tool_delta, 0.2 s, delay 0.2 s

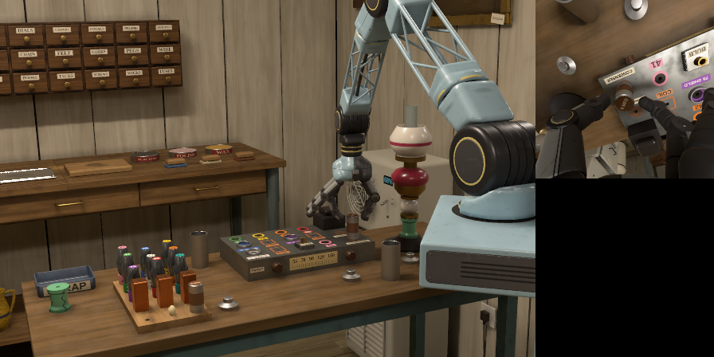R 235 531 1942, 1 100 0, -100 1 6, 48, tips 0 -37 176, 30 124 157, 0 34 178, -30 124 157. Base. Camera 669, -1 21 98, 100 3 0

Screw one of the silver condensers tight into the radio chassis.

R500499500500500401501t500500500i500500500m500501500r500500500
